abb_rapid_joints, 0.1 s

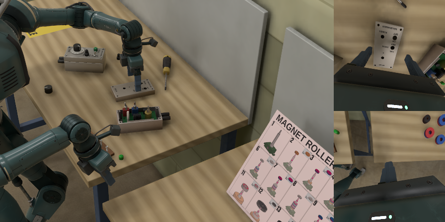R joints 83 73 -77 116 -99 78 -5, 466 -315 146, 36 9 -93, 71 -67 21, 0. L joints 55 51 -52 105 -109 102 67, 456 270 62, 3 0 -100, 39 -92 1, 92. Torso joints 397. Base. Camera 687 -1362 1247, -5 78 -63, 100 8 2
T_ROB_R: MoveAbsJ [83.1,73.2,-76.9,115.9,-99.3,77.7,-5.4], vmax, fine, tool0;
T_ROB_R: g_MoveTo 0.0;
T_ROB_L: MoveAbsJ [55.4,51.3,-52.4,104.7,-109.4,102.4,66.6], vmax, fine, tool0;
T_ROB_L: g_MoveTo 92.0;
Set_torso [397.4];
Set_base [0.0,0.0,0.0];

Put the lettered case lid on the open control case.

T_ROB_R: g_MoveTo 0.5;
T_ROB_L: MoveAbsJ [55.0,50.6,-53.0,103.2,-109.5,102.6,67.5], vmax, fine, tool0;
Set_base [0.0,-0.2,0.0];
